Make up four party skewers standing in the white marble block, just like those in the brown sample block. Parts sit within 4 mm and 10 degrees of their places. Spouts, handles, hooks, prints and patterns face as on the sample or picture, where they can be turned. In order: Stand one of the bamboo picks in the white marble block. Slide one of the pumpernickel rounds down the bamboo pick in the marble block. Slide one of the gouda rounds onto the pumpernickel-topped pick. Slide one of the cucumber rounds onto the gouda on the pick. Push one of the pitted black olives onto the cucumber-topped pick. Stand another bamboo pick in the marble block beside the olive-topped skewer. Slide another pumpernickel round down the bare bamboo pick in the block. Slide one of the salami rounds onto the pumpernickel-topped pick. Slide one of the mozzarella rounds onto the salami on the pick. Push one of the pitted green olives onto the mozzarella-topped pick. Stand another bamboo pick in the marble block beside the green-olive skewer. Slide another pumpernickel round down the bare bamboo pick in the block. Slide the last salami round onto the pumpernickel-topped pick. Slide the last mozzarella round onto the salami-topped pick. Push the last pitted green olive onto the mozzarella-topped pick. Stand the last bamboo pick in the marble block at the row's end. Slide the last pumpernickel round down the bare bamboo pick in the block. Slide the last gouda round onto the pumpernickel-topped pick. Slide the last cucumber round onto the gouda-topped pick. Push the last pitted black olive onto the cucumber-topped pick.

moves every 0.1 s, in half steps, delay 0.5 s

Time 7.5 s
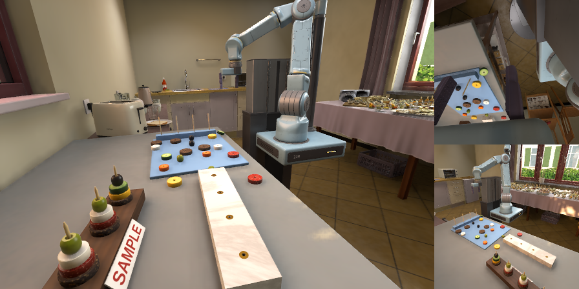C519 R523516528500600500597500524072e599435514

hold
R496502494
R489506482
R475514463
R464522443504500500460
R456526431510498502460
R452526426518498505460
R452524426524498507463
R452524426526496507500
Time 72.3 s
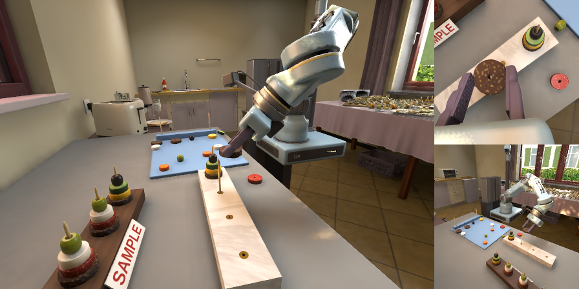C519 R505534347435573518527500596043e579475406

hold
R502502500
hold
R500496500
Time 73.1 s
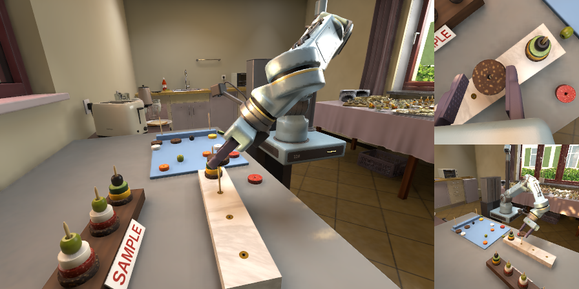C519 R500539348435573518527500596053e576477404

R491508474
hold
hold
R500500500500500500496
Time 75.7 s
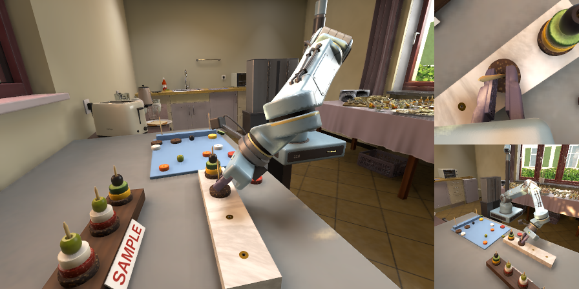C519 R499555345434573518526500596012e574487399

R558500554500496502536
R558508574500496500500
R553514584500496500500
R551516588500496500500
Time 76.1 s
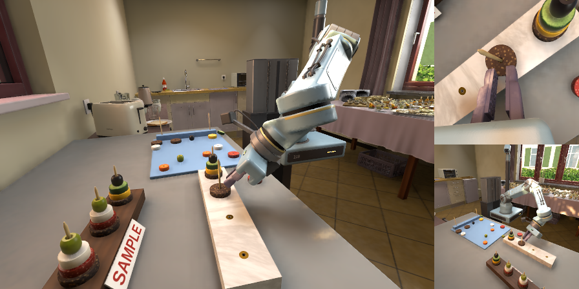C519 R506552344435574518526500596012e579486400

R547516582
R534512561502498500500
R521508539
R509506518
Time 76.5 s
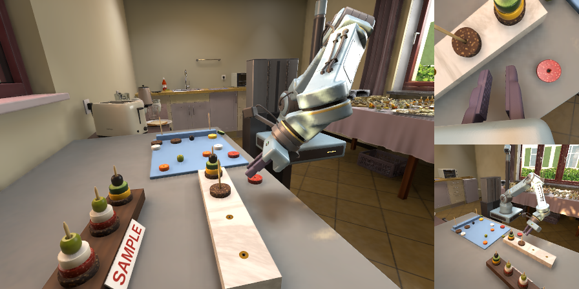C519 R518552356434573516524501597025e590475406

hold
hold
hold
R490516502500504500500
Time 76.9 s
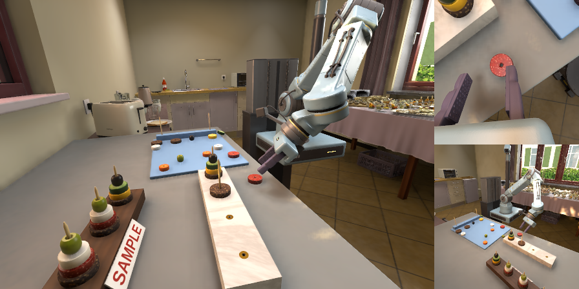C519 R527555372433573514521501598048e600466414

R482534501500508500500
R480540501500510500500
R484534503500508500500
R490522500
R492512496
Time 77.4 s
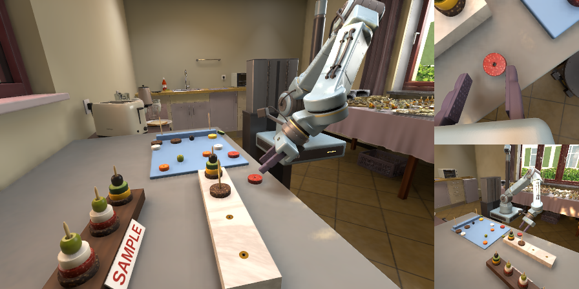C519 R528556373433573514522501598048e601465414

R496504496
hold
hold
R500500498500500500492
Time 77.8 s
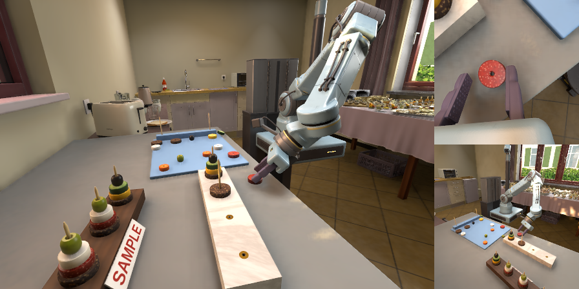C519 R524563374434573519528501596048e598471409

hold
R500500500
hold
hold
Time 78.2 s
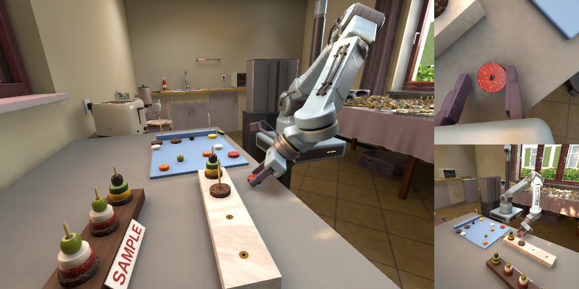C519 R523565373434573519528501596048e597472408

hold
hold
R500500500500500500497
hold
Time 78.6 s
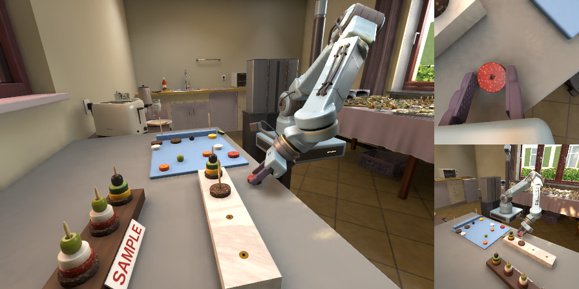C519 R523565373434573519528500596040e597472408

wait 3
R502488498
R500474494
R493454480500498500500
R485440466500496500500
R476434451500494500500
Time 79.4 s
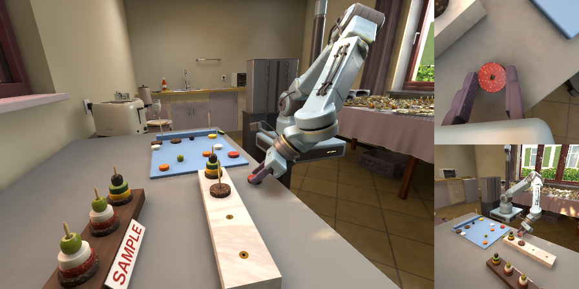C519 R523565373434573519528501596037e597472408

R468436445500494500500
R462440441500492500500
R460444439500492500500
R462450441500494500500
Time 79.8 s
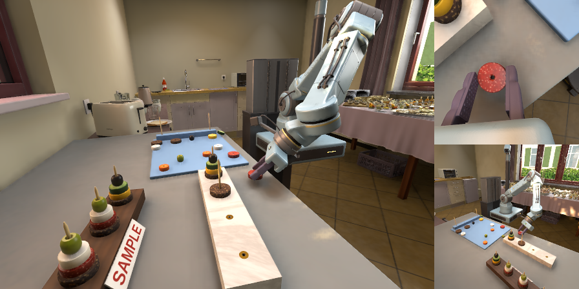C519 R522559371434573518527500596037e597470410

R464456445500494500500
R473466461
R483480475498498500500
R492492488
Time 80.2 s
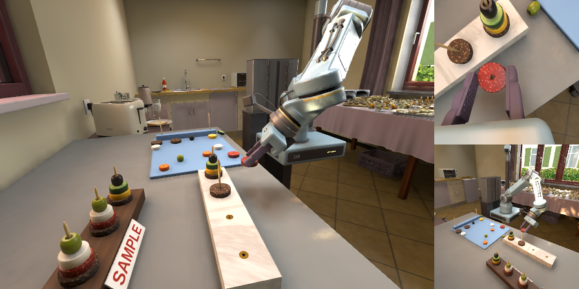C519 R516545359433573515523500597037e590468411

hold
hold
R482500501
R464502505
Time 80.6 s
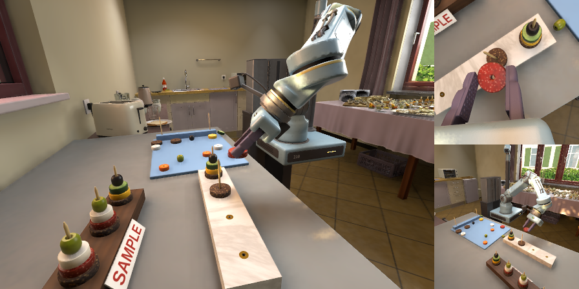C519 R509535348433573513519500598037e583472408

R458506507
R468510503
R482514501
R494518502
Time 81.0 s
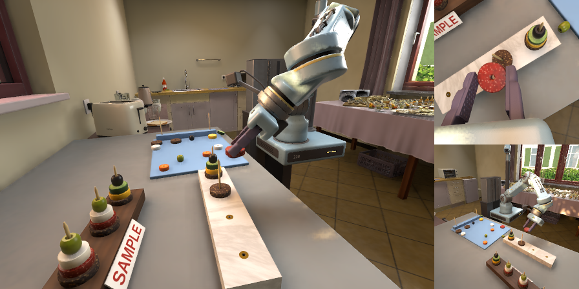C519 R508534347433573512518501598037e582472408

R500518502
R500514500502500500509
R502508500
R500502500500500500500
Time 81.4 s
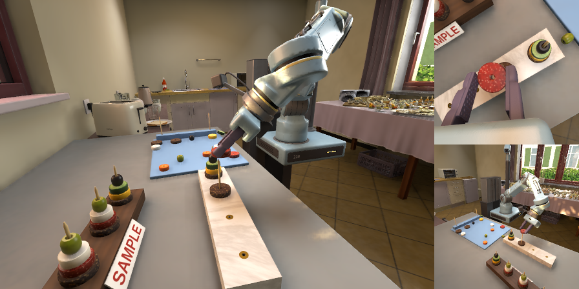C519 R500535347433573512518501598037e577474407

hold
R500496500
R502480502
R500464504500500500469
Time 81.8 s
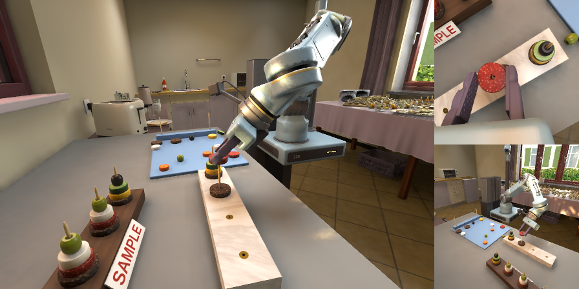C519 R499539348433573512518500598039e576475406

R496476490
R495500474
R497508478
hold
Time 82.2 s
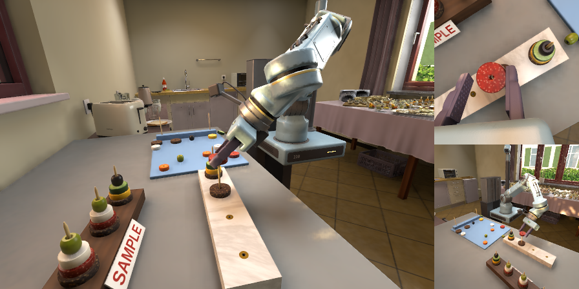C519 R499539348433573512518500598046e576475406

hold
R500500498500500500496
hold
R500500500
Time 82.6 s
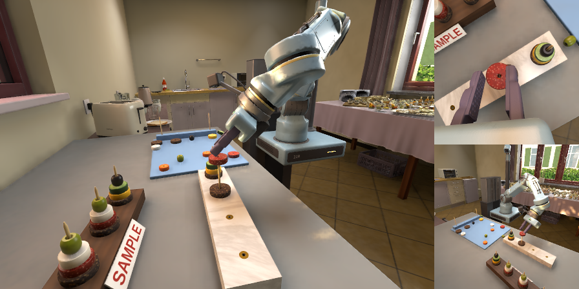C519 R499535345433573512518500598022e575476406

hold
hold
hold
hold
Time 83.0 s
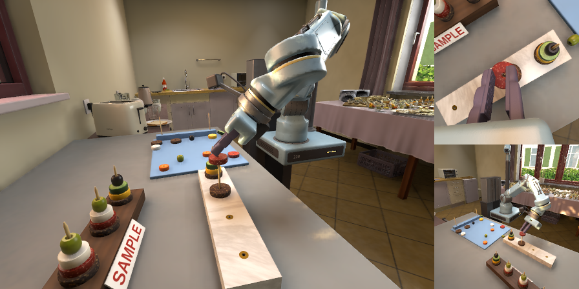C519 R499535344433573512518500598015e575477405

R500510502
R500522502
R500538500
R502552500e508520486
R502562502
R500562502
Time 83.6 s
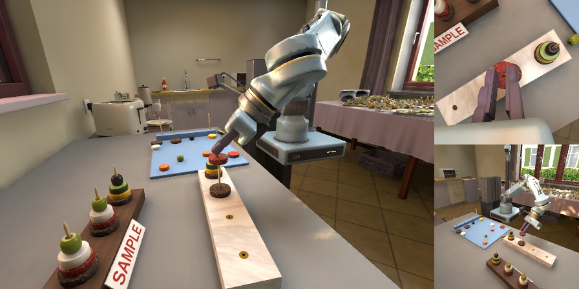C519 R499535344433573512518500598011e575477405

R500548502
R500530502
R500512500
hold
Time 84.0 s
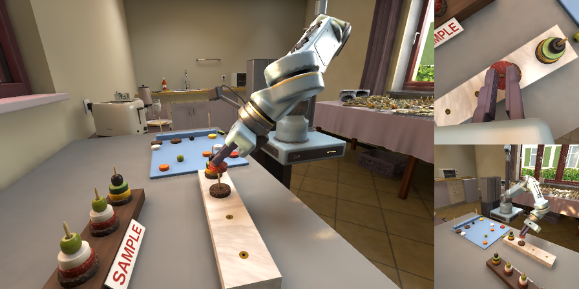C519 R499542345433573512518500598011e575479404

hold
R510494498
R524486497
R538480495
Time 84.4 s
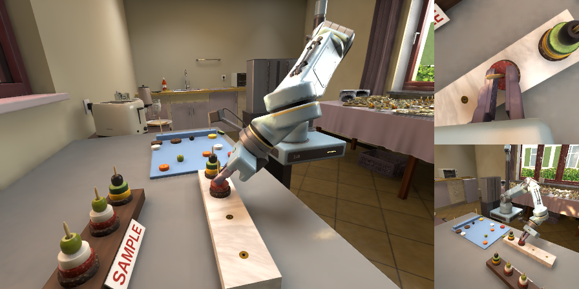C519 R499552345433573512518500598011e576483401

R544478499
R537484523500504500500
R524492551500510500529
R514500576500516500500
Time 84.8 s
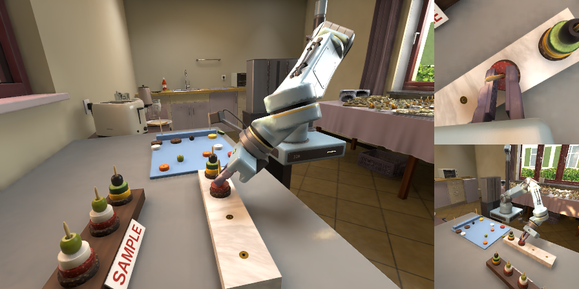C519 R500552345433573512518500598011e576483401

R509504590500522500500
R505504596500524500500
R501506598500526500500
R499508596500526500500e513478518
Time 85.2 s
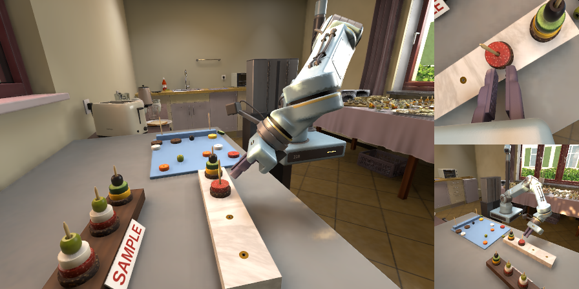C519 R508548346433573513519500598011e582478403

R499508596502526500500
R499508596502526500500
R497508596500526500500
R497508596500526500500
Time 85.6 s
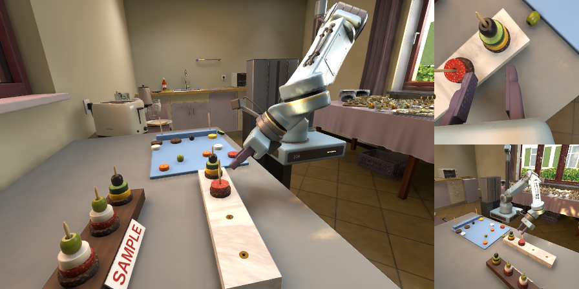C519 R510548365436573522534501594040e587470409

R495506594500526500500
R493508596502526500500
R491508594502524500500
R487506590500520500500
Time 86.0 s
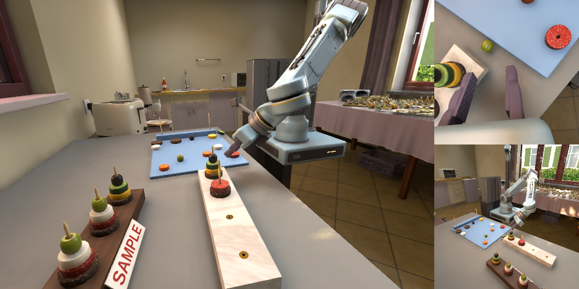C519 R510550386441573534551501586040e589465413

R483504584500516500500e482490509
R482502561500510500500e486496506
R485502536
R491500516
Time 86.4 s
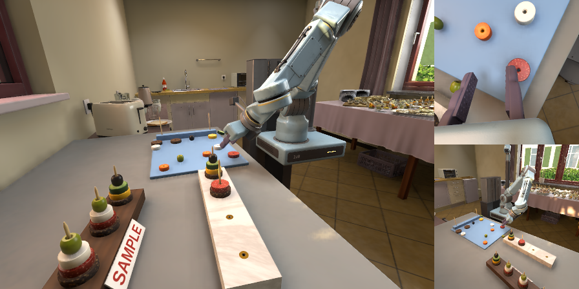C519 R509552407449573545567501574040e587461417

R498500504
hold
hold
R494518508500496500500
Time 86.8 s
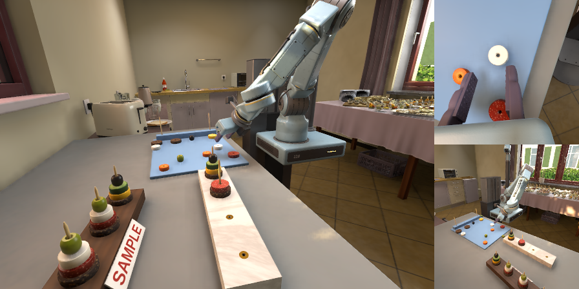C519 R505553425455573551576501565040e584459420

R489536516500494500500
R485540516500494498500
R488534514500494500500
R490522506500496500500
